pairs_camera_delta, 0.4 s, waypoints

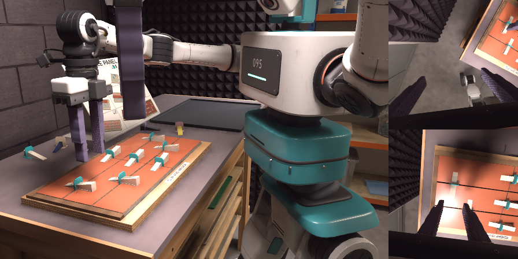R -227 49 679, 0 95 30, 37 -28 88, 44. L -85 -44 415, 0 95 31, -25 -30 92, 128. Base. Camera 1277, -1 -95 -31

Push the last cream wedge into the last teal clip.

R: position x=+88 y=-72 z=-24 rotation rx=+0.4 ry=+0.2 rz=-0.6 grip=+32 | L: position x=+0 y=+0 z=+0 | base forward=+0 left=+0 turn_left=+0.0
